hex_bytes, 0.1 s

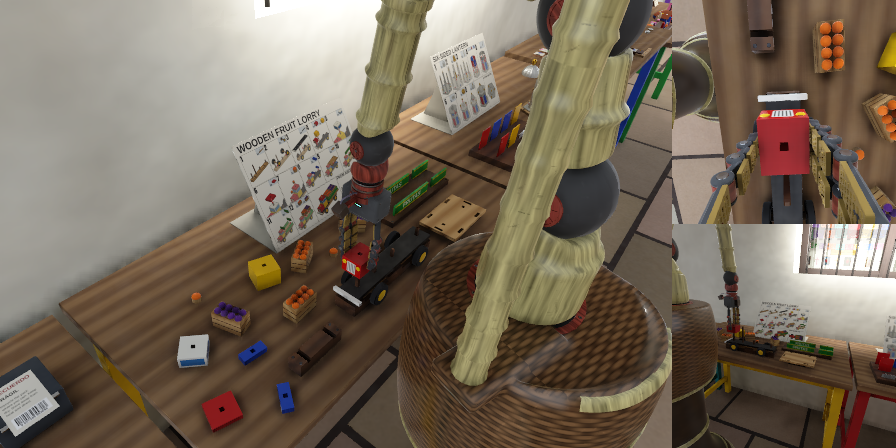R 84 719 807, 0 100 1, -77 -1 64, 51. Base. Camera 871, 3 62 79, 100 -4 0

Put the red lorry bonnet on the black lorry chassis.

7FC7FF81E800800800AC6800800800
